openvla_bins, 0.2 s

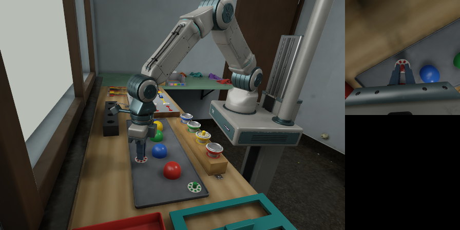R -103 130 600, -8 92 39, 16 -37 91, 11. Camera 408, 8 -92 -39

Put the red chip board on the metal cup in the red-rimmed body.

156 111 124 128 128 128 19
